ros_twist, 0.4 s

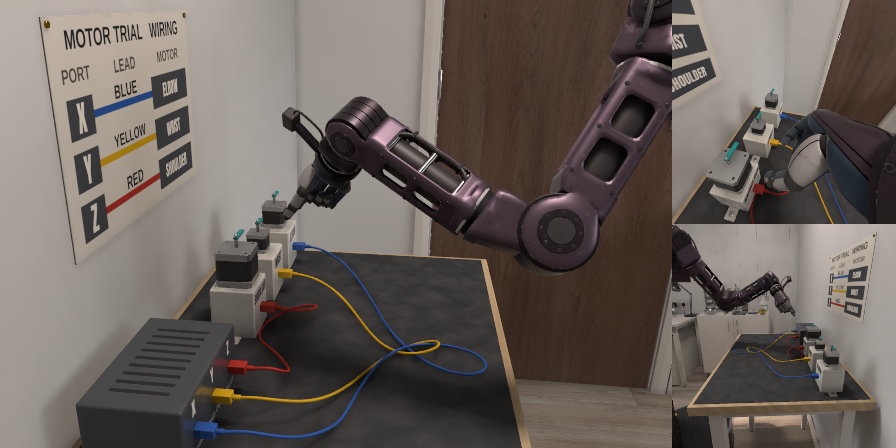R 453 -453 206, 47 -35 -81, -65 -76 -5, 26, tips 12 13 104, 13 66 105, 6 37 62, -8 34 55, -18 33 50. Base. Camera 783 366 497, -41 -85 -34, -90 43 1

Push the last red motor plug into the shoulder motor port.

twist: {linear: {x: -0.008, y: 0.004, z: 0.013}, angular: {x: 0.04, y: 0.02, z: 0.01}}
gripper: {position: 0.026}
thumb: {thumb_x: 0.000, thumb_y: 0.000, thumb_z: 0.000}
index: {index_x: 0.000, index_y: 0.000, index_z: 0.000}
middle: {middle_x: 0.000, middle_y: 0.000, middle_z: 0.000}
ring: {ring_x: 0.000, ring_y: 0.000, ring_z: 0.000}
little: {little_x: 0.000, little_y: 0.000, little_z: 0.000}
cmd_vel: {linear: {x: 0.000, y: 0.000}, angular: {z: 0.000}}
